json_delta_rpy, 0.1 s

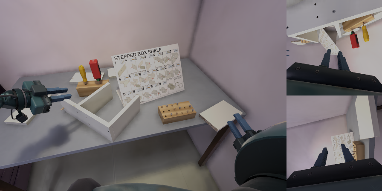R 279 -494 146, 96 -25 10, 9 -5 -99, 44. L 595 105 228, 44 -78 -44, 88 28 38, 23. Base. Head -22 42. Camera 107 -31 579, 69 -28 -67, -37 -93 0

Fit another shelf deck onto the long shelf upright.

{"right": {"position": {"x": -6.9, "y": -3.1, "z": -8.5}, "rotation": {"roll": 0.6, "pitch": 1.6, "yaw": -2.5}}}
